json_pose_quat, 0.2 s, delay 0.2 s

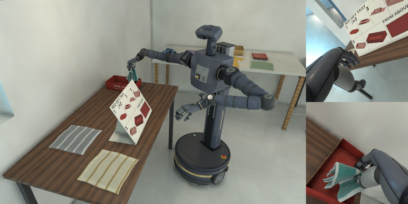R 396 -619 963, 8 -10 -99, 59 -79 13, 6, tips 9 38 123, 21 57 125, 4 61 126, -13 55 123, -27 55 109. L 472 193 912, 38 -19 -91, -81 41 -42, 47, tips 15 -16 125, 21 -78 126, 4 -78 126, -13 -78 122, -28 -81 110. Base. Camera 1259 1056 1703, -48 -72 -50, -83 56 -1
{"right": {"position": [0.396, -0.619, 0.963], "rotation": [0.061, 0.947, 0.314, 0.022], "gripper": 0.006, "thumb": [0.009, 0.038, 0.123], "index": [0.021, 0.057, 0.125], "middle": [0.004, 0.061, 0.126], "ring": [-0.013, 0.055, 0.123], "little": [-0.027, 0.055, 0.109]}, "left": {"position": [0.472, 0.193, 0.912], "rotation": [0.113, -0.509, 0.833, -0.185], "gripper": 0.047, "thumb": [0.015, -0.016, 0.125], "index": [0.021, -0.078, 0.126], "middle": [0.004, -0.078, 0.126], "ring": [-0.013, -0.078, 0.122], "little": [-0.028, -0.081, 0.110]}, "base": [0.000, 0.000, 0.000]}

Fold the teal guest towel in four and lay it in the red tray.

{"right": {"position": [0.405, -0.632, 0.921], "rotation": [0.039, 0.948, 0.316, 0.015], "gripper": 0.001, "thumb": [0.018, 0.064, 0.112], "index": [0.020, 0.043, 0.119], "middle": [0.004, 0.050, 0.122], "ring": [-0.013, 0.052, 0.122], "little": [-0.027, 0.054, 0.109]}, "left": {"position": [0.471, 0.193, 0.912], "gripper": 0.046}}
